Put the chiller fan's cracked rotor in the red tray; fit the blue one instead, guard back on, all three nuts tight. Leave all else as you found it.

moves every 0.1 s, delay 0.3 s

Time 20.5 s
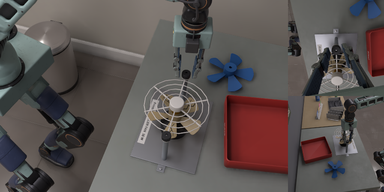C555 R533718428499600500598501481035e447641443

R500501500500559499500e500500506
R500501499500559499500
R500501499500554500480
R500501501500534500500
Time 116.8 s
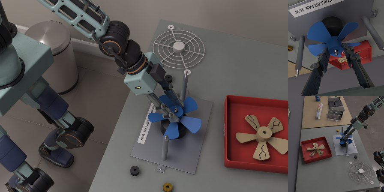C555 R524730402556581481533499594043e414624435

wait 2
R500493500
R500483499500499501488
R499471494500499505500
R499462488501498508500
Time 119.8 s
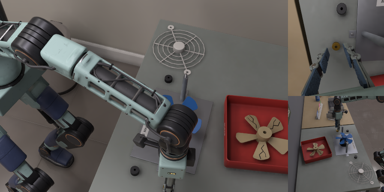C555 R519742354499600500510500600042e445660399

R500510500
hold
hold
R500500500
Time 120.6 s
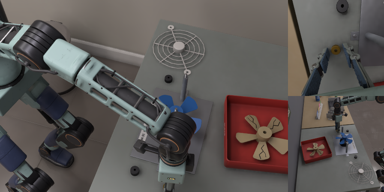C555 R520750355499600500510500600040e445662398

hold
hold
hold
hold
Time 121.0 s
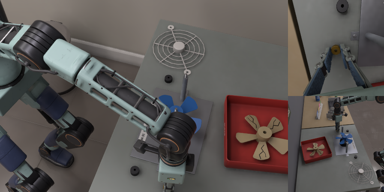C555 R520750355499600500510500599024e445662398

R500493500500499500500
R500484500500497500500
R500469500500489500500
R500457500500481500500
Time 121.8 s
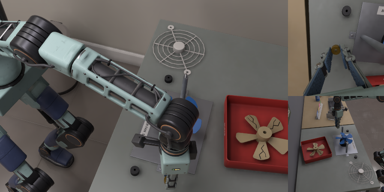C555 R520737355499600500494500600024e444659399

R505467535500467501500
R505479545500467500500
R506490551500470500500
R506498553501473500500
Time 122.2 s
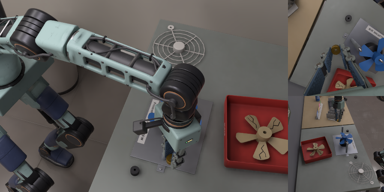C555 R520714361499600501447499585024e444656402

R507504554501473500500
R506507552501473500500e494489511
R505515544501472500500
R505522536501472500500
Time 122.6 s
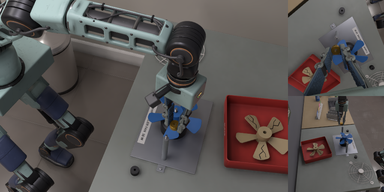C555 R523711384499600500415499553024e440647410

R503521522500479500500
R501517509500488500500
R500509502501495500500
R500503500
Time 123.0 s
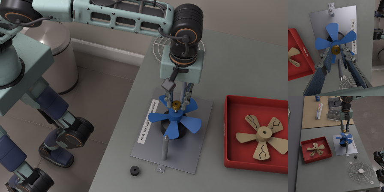C555 R525717400499600500402499518024e438643414

hold
hold
R500502500500476500500
R500504500500451500500
R500505499500443500500
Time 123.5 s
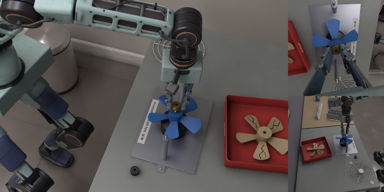C555 R525721403499600501400499507024e438643413

R500504499500442500500
R500503500500444500500
R500504500500448500500
R500505500500467500500
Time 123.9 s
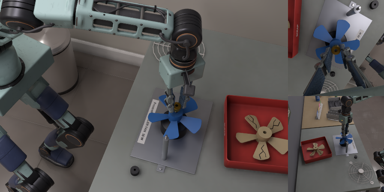C555 R525723403499600500413499451024e438645410

R500505500
R500505500
R501504500500504500500
R501503500500525500500
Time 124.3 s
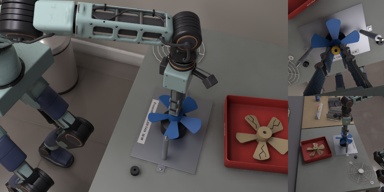C555 R525725402499600500466500406024e438647406

R501503500500547500500
R501503500500558500500e502495509
R501503500500560500500
R501502499500560500500
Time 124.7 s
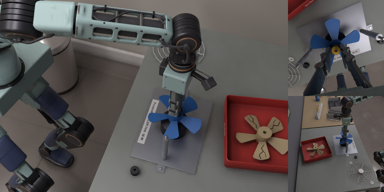C555 R525726402499600500453500412024e438647407

R500502499500560500500
R500502499500561500500
R500502499500560500500
R500502499499561500500
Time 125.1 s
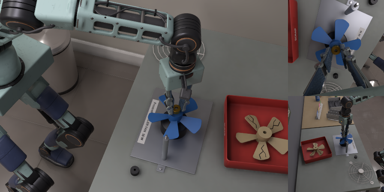C555 R525726403499600501402499479024e439645411

R499502499499561500500
R499502500500560500500
R499502500500560500500
R499502500500560501500
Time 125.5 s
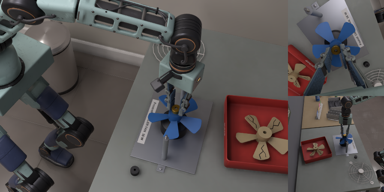C555 R526726403499600501423499564024e440643417

R499502500500560501500
R499502500500560500500
R499502501500561500500
R499501501500561501500
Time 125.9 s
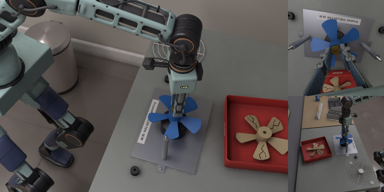C555 R526726402500600501502499600024e441641422

R499501501500560501500
R499501501500561500500
R499501502500559500500e503500508
R500501502500560500500
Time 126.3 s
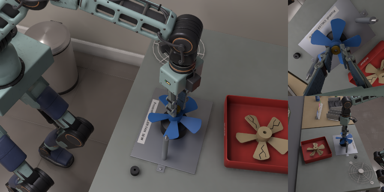C555 R526726402500600501579500561024e442641427

R500501502500560500500
R500501502500559500500
R501501502500560500500
R501501501500560500500
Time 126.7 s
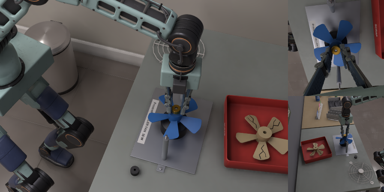C555 R525726402500600500597500475024e444640431

R501501501500559500500
R501501501500559500500
R501501501500556500500
R501501501500535500500
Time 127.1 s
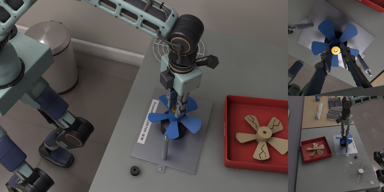C555 R525726402499600500541501409024e445641435

R501501500500512500500
hold
hold
R501500500500500500511
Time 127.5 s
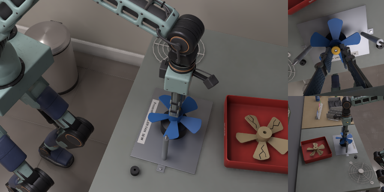C555 R525726403499600500469500405024e447642439

R501499500500496500500
R501499500500475500500
R500499500500453500500
R500500499500443500500
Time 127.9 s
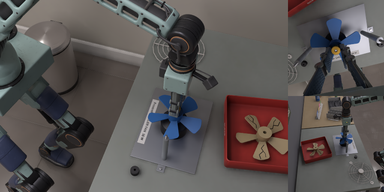C555 R525726403499600501467500406025e447642439

R500500500501440500500
R500500500501440500500
R500500500500442500500
R500500500500442500500
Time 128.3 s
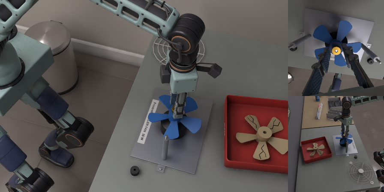C555 R526726403499600500525500403035e446641437

R500500500500442500500
R500500500500441500500
R500500500501442500500
R500500500501440500500e496501485
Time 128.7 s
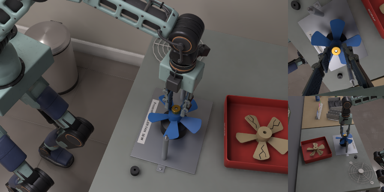C555 R526726403499600500592501460035e444641432

R499501500500441500500
R499501500500441500500
R500500500500441500500
R501500500500442500500
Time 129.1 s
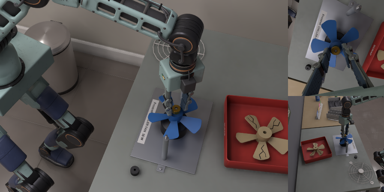C555 R526726402499600501588500547035e443641427

R500500500500442501500
R500500500500442501500
R500500500500441500500
R500500500500441500500
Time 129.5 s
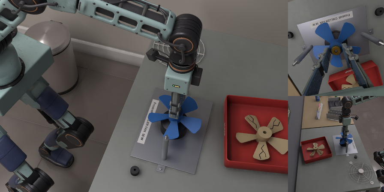C555 R525726403500600501518500598035e441641423

R500500500500442500500
R500501500501441500500
R500501500501440500500
R500500500500440500500e497506485
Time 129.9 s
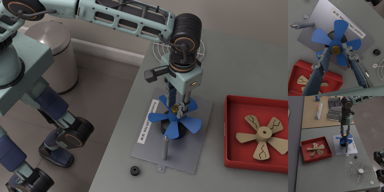C555 R525726402499600500435499576035e440642418

R500500500500442500500
R500501500500441500500
R500501500500442500500
R499501500500441500500
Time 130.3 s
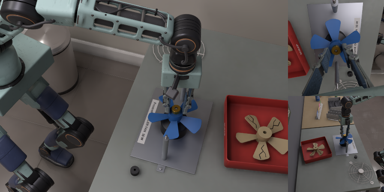C555 R525726403499600501400499496035e439644412

R500501499500445500480
R500500500500466500500
R500500501500488500500
hold
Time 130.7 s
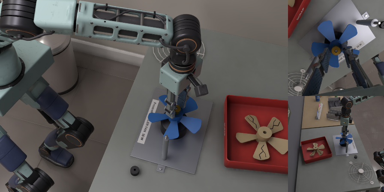C555 R525726402499600501441500419035e438647407

hold
hold
R500500500500504500500
R500500500500525500500
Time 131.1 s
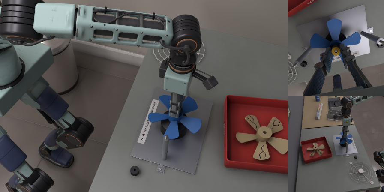C555 R525726402499600501468500405024e437648405

R500500500500547500500
R500500500500557500500
R500500500500559500500
R500500500500559500500
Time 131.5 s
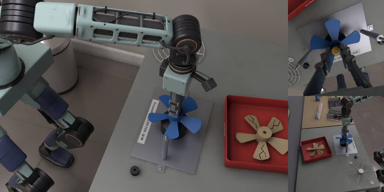C555 R525726402499600501453500412024e438647406

R500500500500558500500
R500500500500558500500
R500500500500559500500
R500499500499559500500e502496509
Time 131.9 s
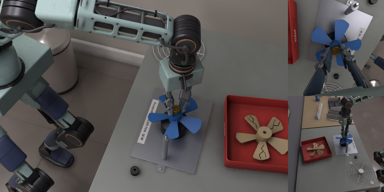C555 R525726402499600501402499481024e439645412

R500499500499559500500
R500499500500558500500
R500499500500559500500
R500499500500559500500
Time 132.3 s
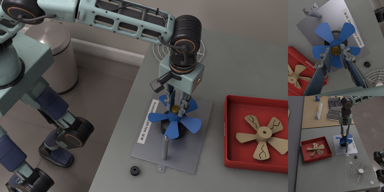C555 R525726402499600501424499565024e440643417

R500499500499559500500
R500499501499559500500
R500499501500559500500
R500499501499559500500
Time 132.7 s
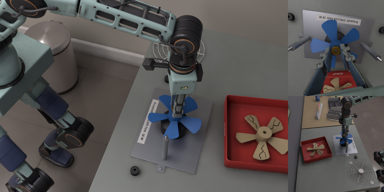C555 R525726402499600501503499600024e441642421

R500499501499559500500
R500499501500558500500
R500499501500558500500
R500499501499558500500
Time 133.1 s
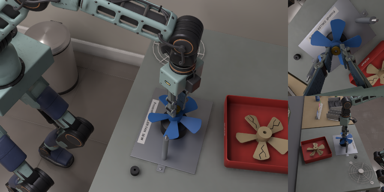C555 R525726402499600501580500560024e443641426

R500499501500559500500
R500499501500559500500
R500499501500559500500
R500499501500558500500
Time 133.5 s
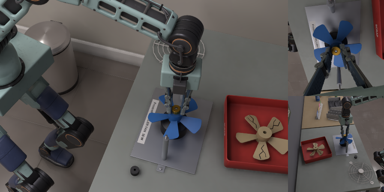C555 R525726402499600501597501475024e444641431

R500499501500559500500
R500499501500559500500
R500499501500555500500
R500499501500534500500
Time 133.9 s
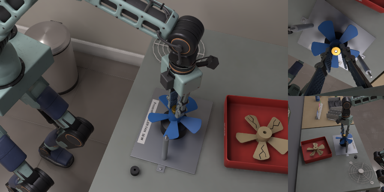C555 R525726402499600501541501409024e446641436

R500499501500512500500
hold
R500499500500500500500
hold
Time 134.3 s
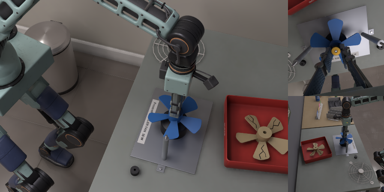C555 R525726402500600501469501405024e447642440

R500499501500500500511
R500498501
R500497500500495501500
R500498499500475501500
R500500499500454500500
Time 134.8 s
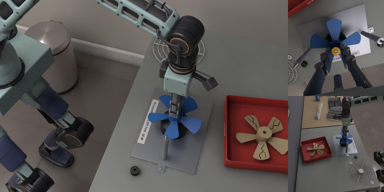C555 R526726403500600501467501406026e447642440

R500500499500443499500
R500500500500442500500e494497486
R499501500500442500500
R499501500500441500500
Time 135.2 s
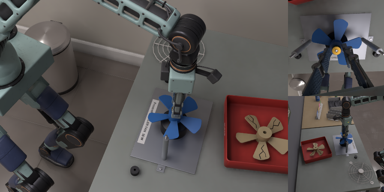C555 R526725403499600501503501400035e447642438

R500500500501442500500
R501500500501442500500
R500500499500442500500
R499500500500442500500
